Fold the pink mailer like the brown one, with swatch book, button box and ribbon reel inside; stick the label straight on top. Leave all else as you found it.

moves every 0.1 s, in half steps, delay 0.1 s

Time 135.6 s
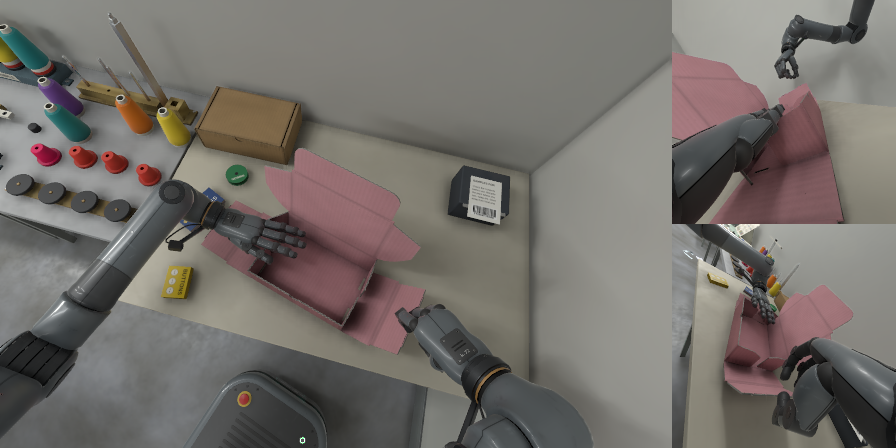C566 R540638261499599514449488585007t517530607i525562609m506544575r487541567e555618151 L467671307547584471415552513028t558397574i533357596m506347602r478356598e386635249

R570516450506512513500 Lr500501501
R539510475 Lr500501501
R512504497501502502500 Lr500500501
Lr500499499
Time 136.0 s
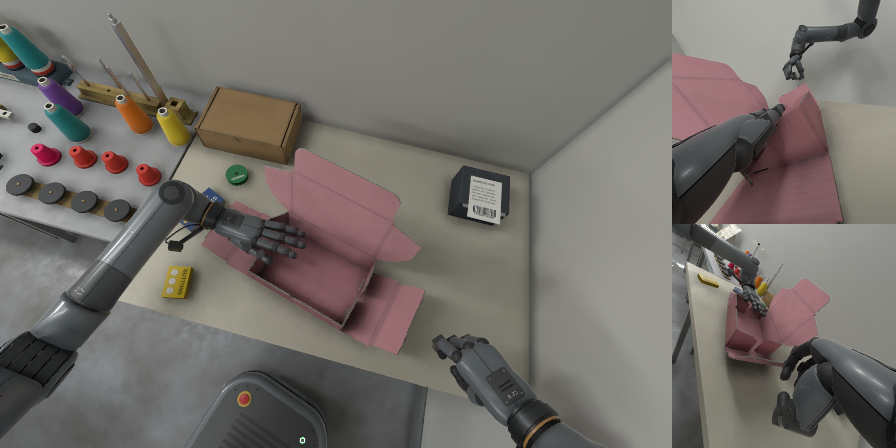C566 R554641250491598519458479588007t517530607i525562609m506544575r487541567e552618137 L467671306547584471415552513028t559397574i533357596m506347602r478357598e386635249

hold
Lt501501501r500499498
Lr500499499
hold
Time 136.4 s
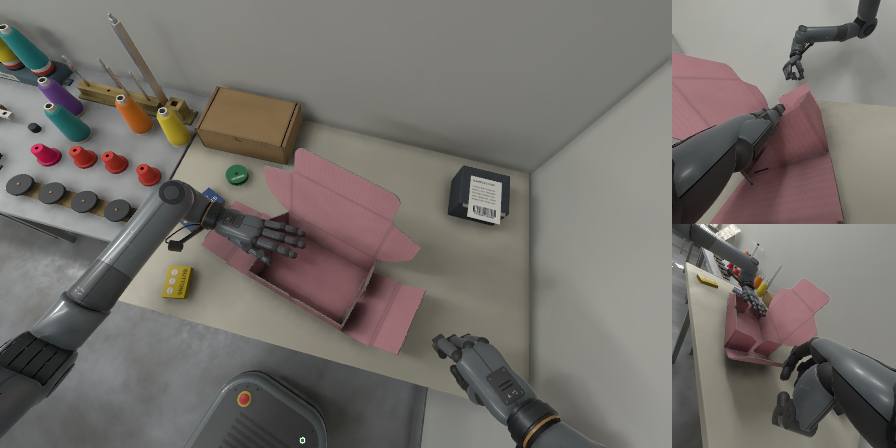C566 R553641250491598519458479588007t517530607i525562609m506544575r487541567e552618137 L467671307547584471415552513028t559397574i533357596m506347602r478356596e386635249

R498502505 Lt501501501
hold
Lt500501501r500501501
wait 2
Rt500499503i500503504 Lt501501501
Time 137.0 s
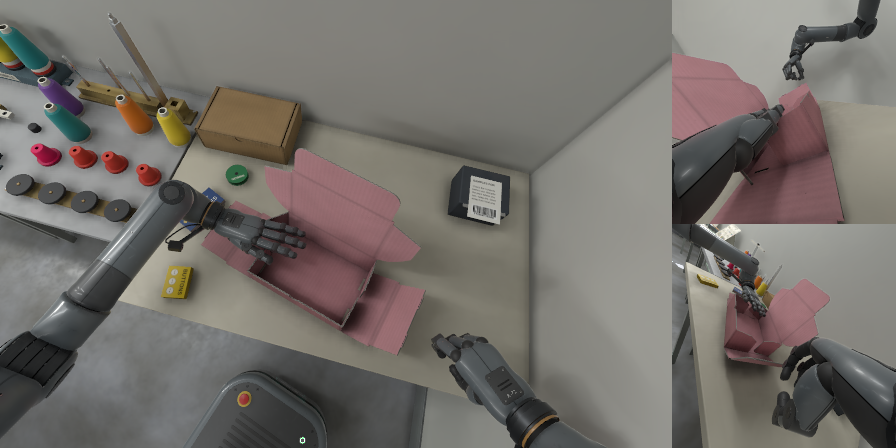C566 R553641251491598519458479588007t517530607i525562609m506544575r487541567e552618137 L467671306547584471416552513028t557396574i533357596m506347602r478356597e386635249

Rt499489511i501514513 Lt502501501
Rt499474516i502530516
Rt500464512i503536510 Lt501501501
Rt501470504i503528501 Lt501501501r500499500
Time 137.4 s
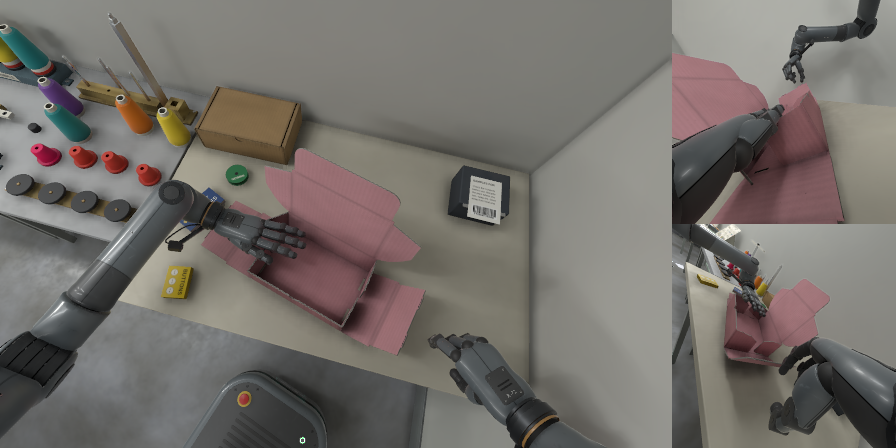C566 R553641251491598519458479588035t516513622i527585625m506544575r487541567e552618137 L467671306547584471416552513028t558397574i533357596m506347602r478356597e386635249

Rt501482499
Rt500492498
Rt500496499 Lt502501501r500501501
Lr500502502
hold
L495528493497500503500t501501501r500500499
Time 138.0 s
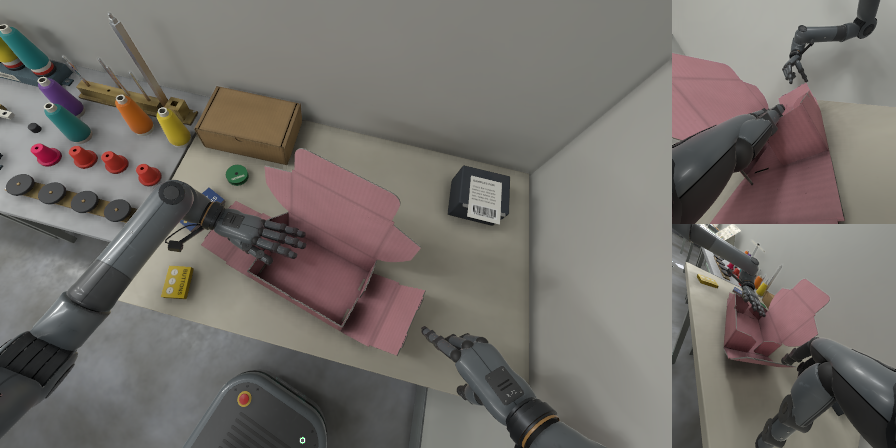C566 R553641251491598519458479588069t517487622i529602625m506544575r487541567e552618137 L467671306547584471416552514028t559397574i533357596m506347602r478356598e386635249

L493528490493500505500r500499498
L492528486493500505500r500498497
L491526484492500506500t501501501r500499499
L491526484492502506500t501501501r500499499
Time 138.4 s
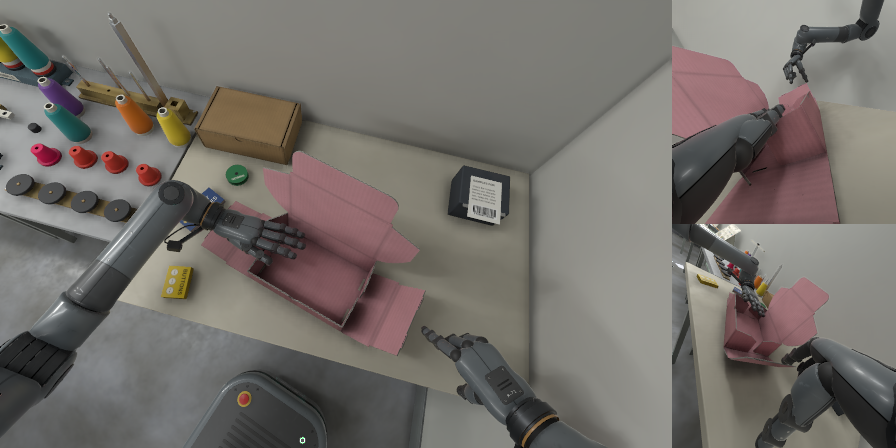C566 R553641251491598519458479588069t517487622i529601625m506544575r487541567e552618137 L467671305545583469414551511028t558397574i533357596m506347602r478356597e385635249

R501500502 L491524484492502506500r500500501
L492524486493502505500t504502501r500499500
hold
Lt505502500r500501500
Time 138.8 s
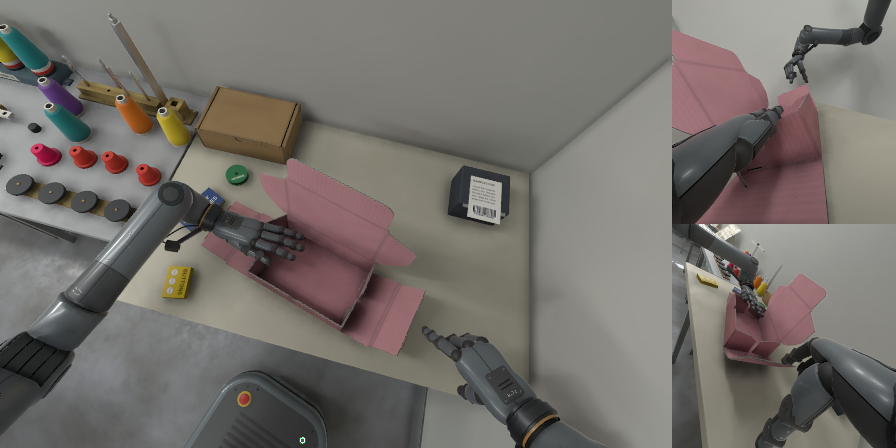C566 R553641251491598519458479588069t517487622i529601625m506544575r487541567e552618137 L465671304542583464413548509027t555396575i533357596m506347602r478355596e384635249

Lr500502502
Lt505502500r501504504
L493522488495500504500t506502500r500498497
L491520484492500506500
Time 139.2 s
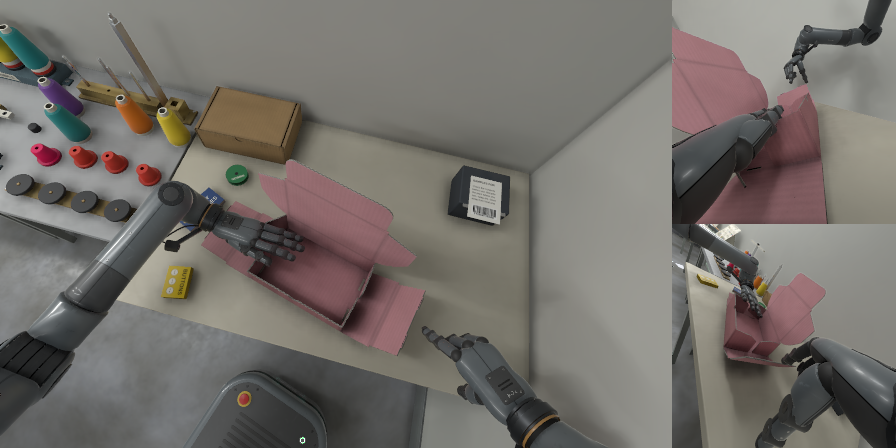C566 R553641251491598519458479588069t517487622i529601625m506544575r487541567e552618137 L465671304542583464413548509027t556396574i533357596m506347602r479359602e384634249

L492518486493502505500t505502500r500495493
Lt505502500r500496493
Lr500496493
Lt505502500
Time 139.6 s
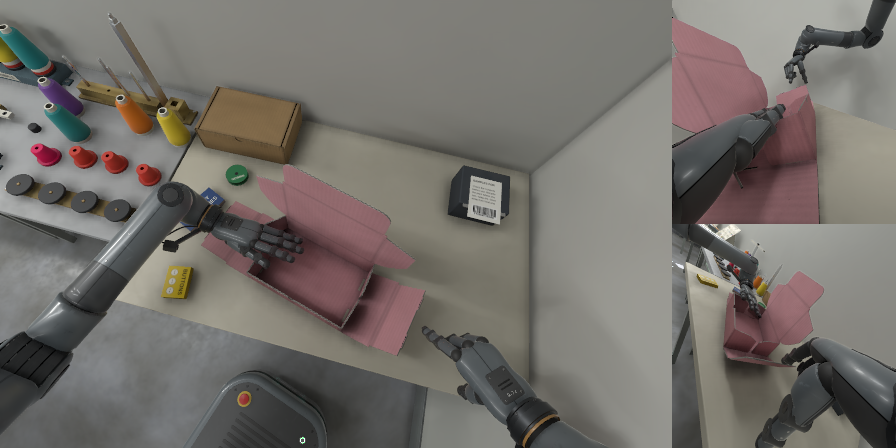C566 R553641251491598519458479588069t517487622i529601625m506544575r487541567e552618137 L465671302540583460412546507029t560397574i533357596m506347602r478357599e384634249

Lt503502500r500499497
R499502503t500501501i500501500 Lr500499498
R497518503t500504501i500497500
R493540503t500504501 Lt499500501r500499500
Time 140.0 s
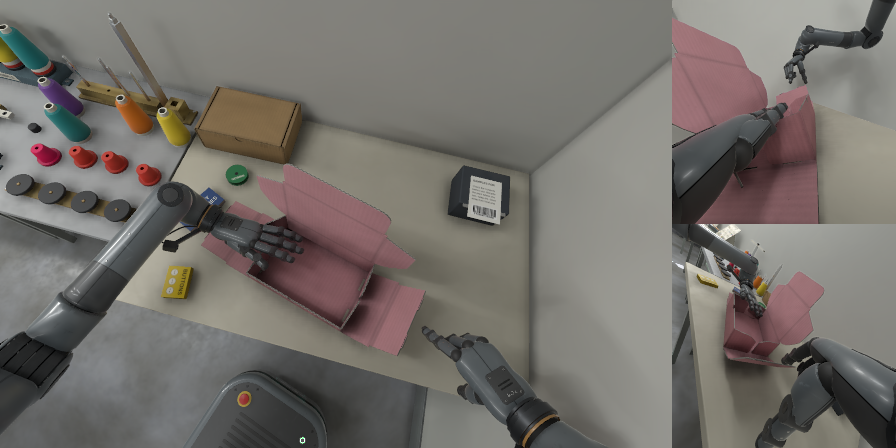C566 R553641251491598519458479588069t517488622i529601625m506544575r487541567e552618137 L465671302540583460412546507030t564399573i533357596m506347602r478355594e384634249

R492550506t500508501i500495500 Lt497499501r500500501
R494546507t500509501i500496500 Lt499500501
R497544508i500495500 Lt499500501r500501501
R495540509t500505500i500496500 Lt499500501r500501502
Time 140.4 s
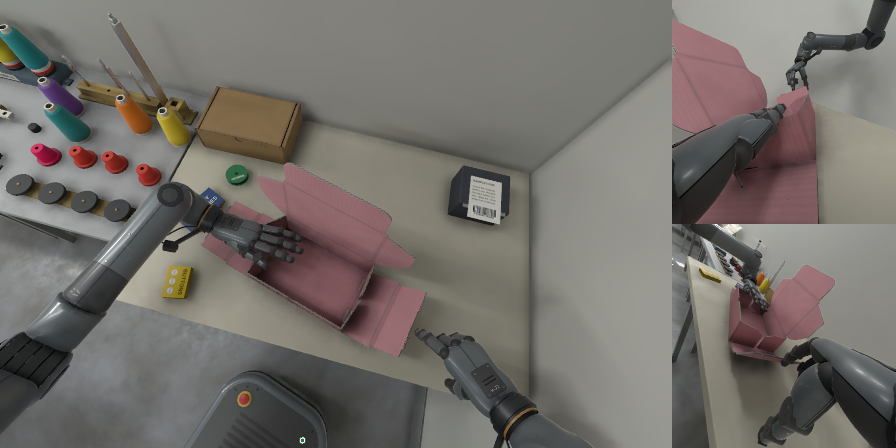C566 R552650251491598519458479588057t517496623i528596625m506544575r487541567e549620137 L465671302540583460412546507029t560397574i533357596m506347602r478354594e384634249

R472512525499492498500t500505500i500496500 Lt499500501
R444478546500480500500t500505500i500496500 Lr500501502
R439458555500474500500t500505500i500496500 Lt499500501r500501502
R445456550500474500500t500505500i500496500 Lr500502502
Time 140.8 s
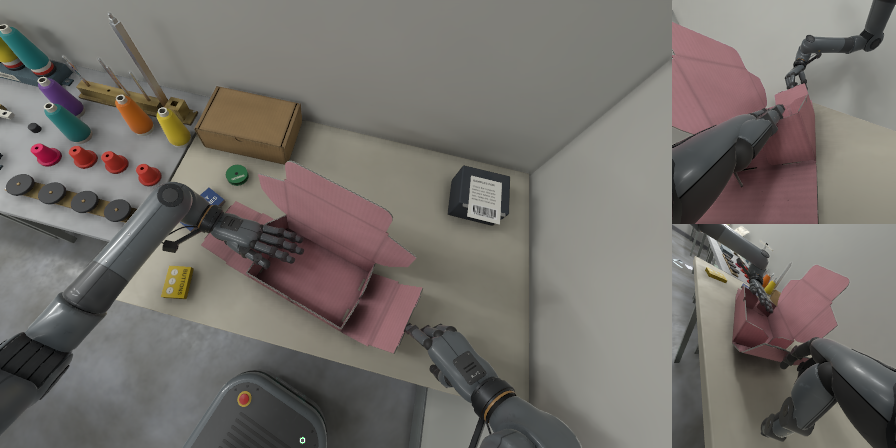C566 R545652256490598519452479585048t517502624i528590625m506544575r487541567e550622142 L465671302540583460412546507028t558397574i533357596m506347602r478355595e384634249

R444466546503474503500t500505500i500496500 Lr500501502
R437478546510474509500t500504500i500496500e491514556 Lt501501500
R431482547514474512500t500504500i500496500
R430486545513476514500i500496500 Lt502501500
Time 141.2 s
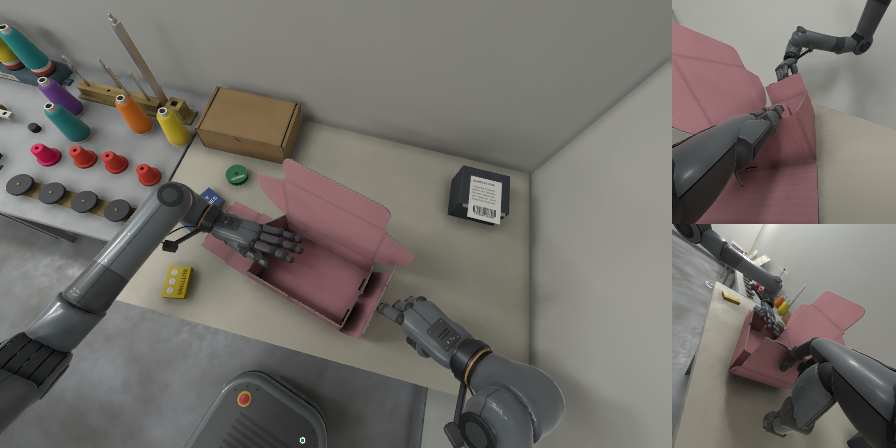C566 R532644267483597519436474573040t517508624i527585625m506544575r487541567e551622156 L464671302540583460412546507028t556396574i533357596m506347602r478356597e384634249

R440502543513476514500t500503500i500495500 Lt502501500
R451524538513476514500t500503500i500495500 Lt504501500
R465538530508476509500t499503500i499495500 Lr500500499
R473542524502476504500t499503500i499495500 Lt504502500
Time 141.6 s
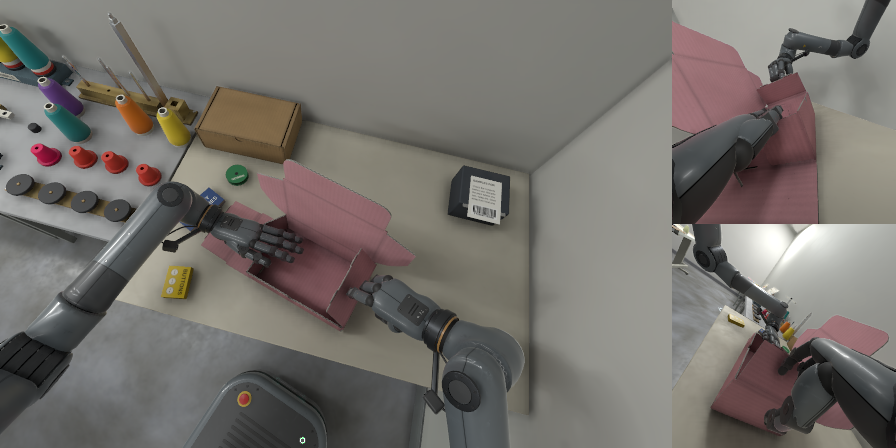C566 R519645276470592524428461557033t517511624i526577625m506544575r487541567e547626167 L464671302540583460412546507027t556396574i533357596m506347602r478356598e384634249

R484542518496484495500t500503500i500495500
R491540510493494488500t500504500i499495500
R493536505487500480500t500504500i499494500 L498516494t502501500r500501501
R490532507483502470500t500505500i499494500 L498512496t504501501
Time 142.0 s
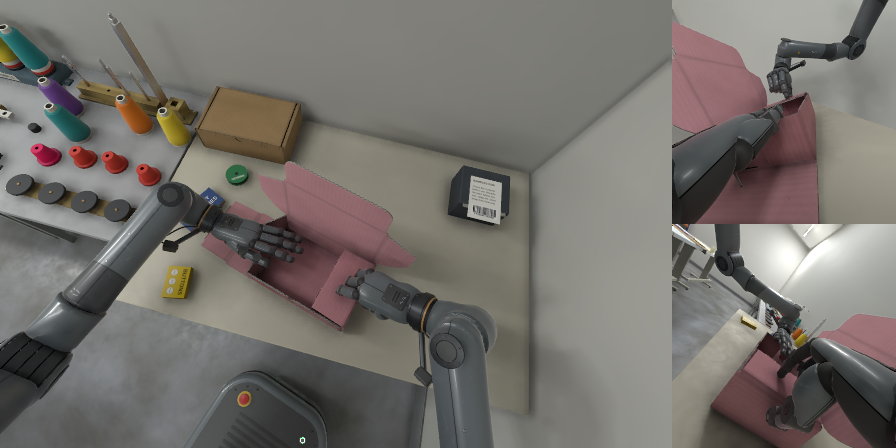C566 R515653279469593519420463548027t517515624i526572625m506544575r487541567e546625174 L464671302540583461412546507028t557397574i533357596m506347602r478356597e384634249

R488522507481500467500t500505500i500501500 L500510500t502501501
R492512506480500469500t500505500i500502500 L501506502t502501501
R497506503481502471500t500503500i499495499 L500506500t501501500r500500501
R499504503485502474500t500504499i499489498m500500499r500500499 Lt501500500
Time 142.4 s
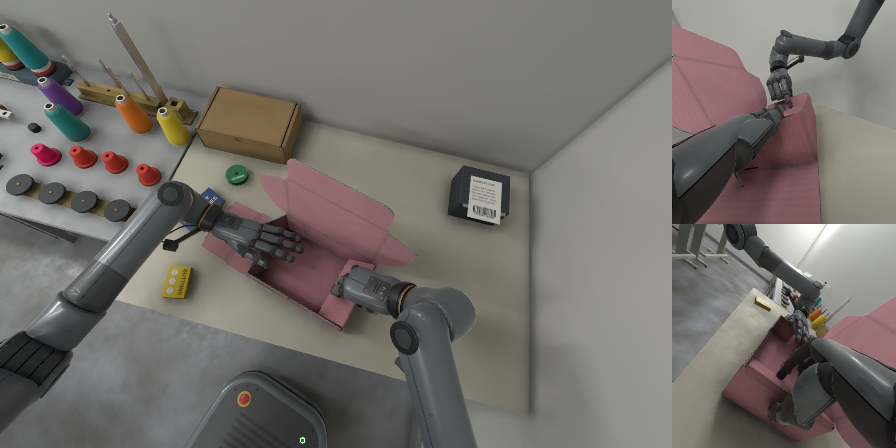C566 R513658280490599506415489552021t517520624i526570625m506544575r487541567e547622180 L465671302540583460412546508029t560398574i533357596m506347602r478357598e384634249

R501504502488500477500m500500498r500500498 Lt501500500r500499499
R501506502489500479500t501507499m500500497r500500497 Lt498499500
R502506499491500484500 Lt497499500
R504504498493500490500 Lt498499500r500499499
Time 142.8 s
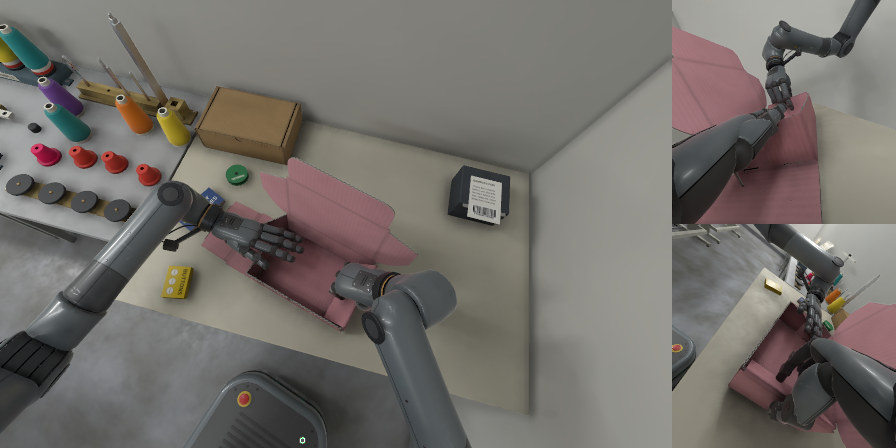C566 R514659279508600495415510552016t517522623i525564624m506544573r487541565e548618186 L465671302540583461412546508030t562398574i533357596m506347602r478356598e384634249

R504504498496500495500t500505499i499493498 L499506498t498499500r500499499
Rm500500499 Lt497499501
R502502499i499492498 Lt497499501
Rr500500499 Lt498500501
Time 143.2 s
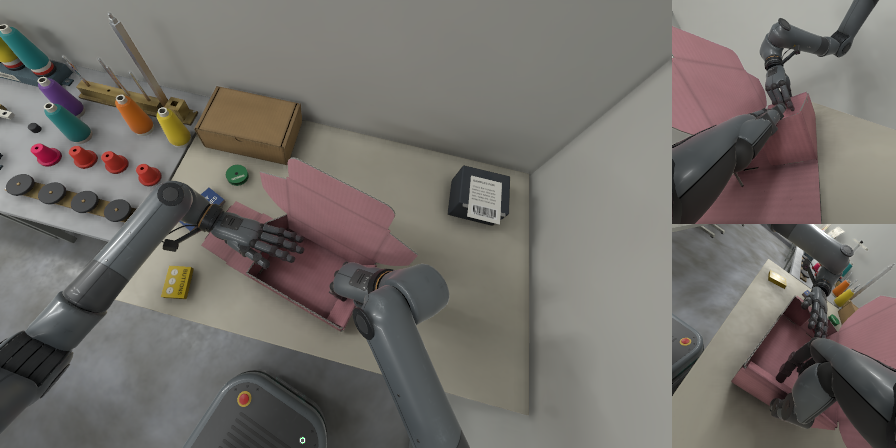C566 R514659279513599492416515552011t517526623i525563624m506544572r487541564e548617187 L465671302540583461412546508029t560397574i533357596m506347602r478355597e384634249

Rt501504499i500492498
Rt501506499i500491498 Lt498499500
Rt501507499i499491498m500500499 Lt497499500
Rt501508499i499490497r500500499
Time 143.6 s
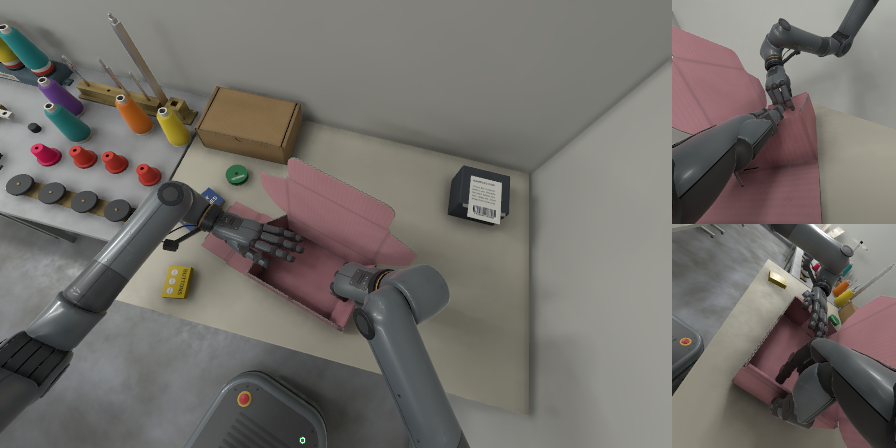C566 R515659279513599492416515552009t517527622i525561624m506544571r487541563e548617187 L465671302540583461412546508029t559397574i533357596m506347602r478355597e384634249

Rt501509498i499488496m500500499 Lt497499500
R506500498507500510500t501511498i499487496m500500499
R509498496514498522500t501512497i499486495m500500498r500501498 Lr500501501
R511496495517498530500t501513497i499485495m500500497
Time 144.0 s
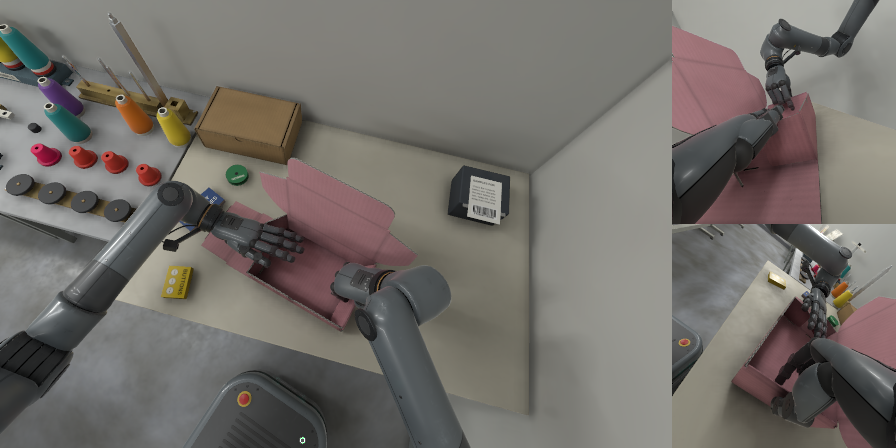C566 R515659279510599494416512552007t517528623i525559624m506544570r487541562e548618186 L465671302540583461412546508028t557397574i533357596m506347602r478355597e384634249

R509496496520500531500t501513497i499483494r500501498
R507498497520500533500m500500497r500501497 Lt499499500
R507500497519500533500 Lt500499500
R506504498518500532500t502511497i499485494m500501498r500501497
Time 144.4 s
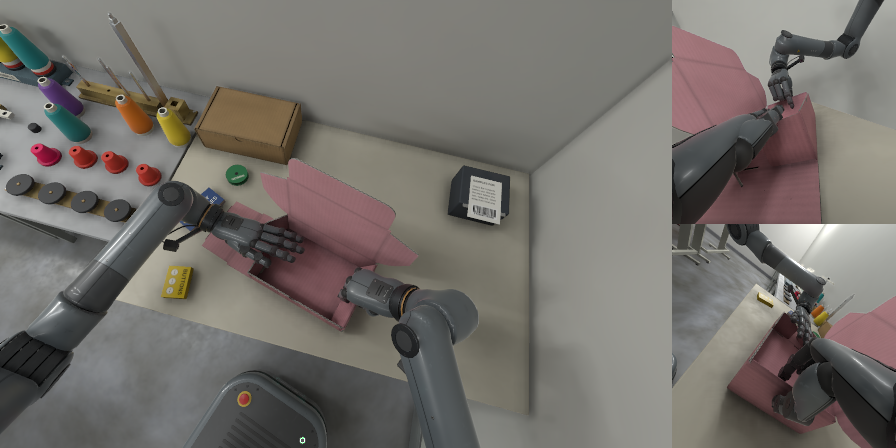C566 R516658278487599508416485552004t516531623i524558625m506544567r487542560e548622177 L465671302540583461412546508028t557397574i533357596m506347602r478356597e384634249

R506508498520500531500i499486494m500501498 Lt500500499
R504514498516500528500t502510498 L497506499t499500500
R503520501512498523500t501509498i499487495 Lt499499500
R499526503508498514500t501507499m500500499 L498506501t500500501
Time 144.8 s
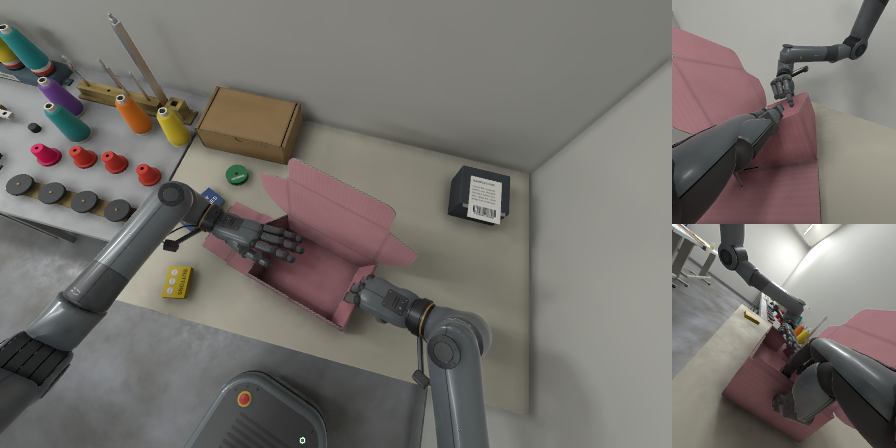C566 R516658278466592522422460548003t516532622i525559625m506545564r486543557e545627172 L465671302540583461412546508028t557396573i533357596m506347602r478356598e384634249

R495530504 Lt499500501
R492534506497500497500t502509498 Lt499500501
R488536507492498492500t502509498 Lt499500500
R488538507491498489500 Lt499500500
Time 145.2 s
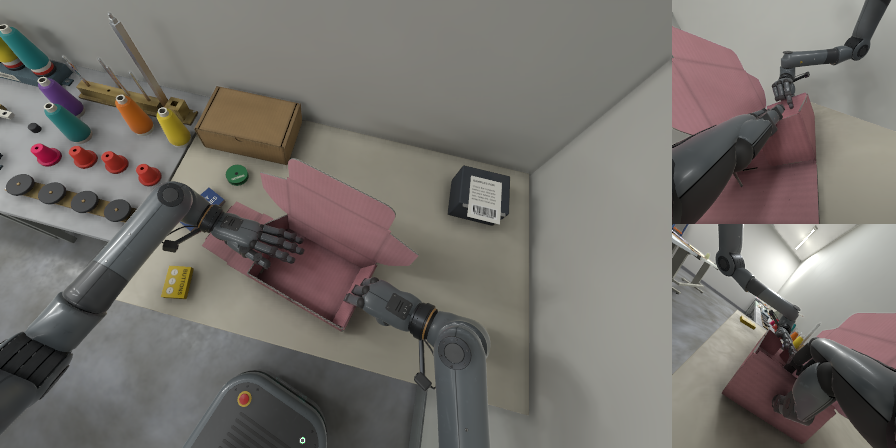C566 R516660278461589525424454546004t516531622i525559625m506545563r486543557e543628171 L465671302540583461412546508028t558397574i533357596m506347602r478356598e384634249

R486542508488500488500 L498508505
R486546508486500487500
R486548508486498487500i499491497 Lt499500500
R488546507490498491500 Lt501500500
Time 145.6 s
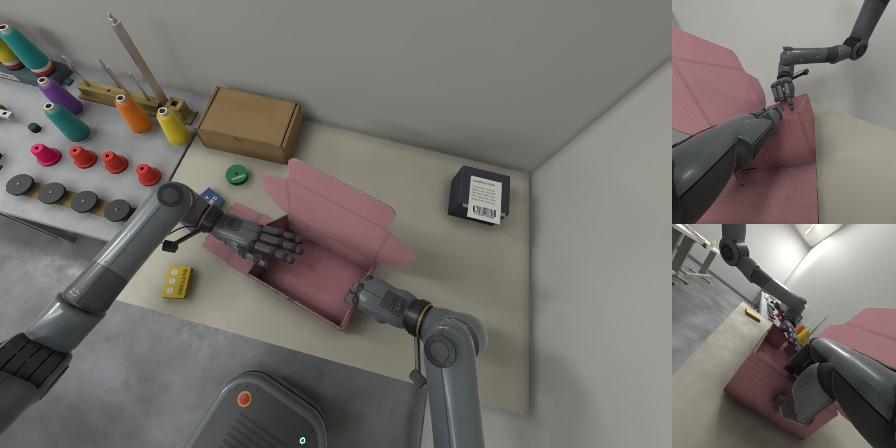C566 R516661278470593521421464549002t516530622i524552623m506546561r486543557e545627173 L465671302540583460412546508028t556396574i533357596m506347602r478356598e384634249

Ri500495497
R491540504
hold
R491540504t502510498i500496499
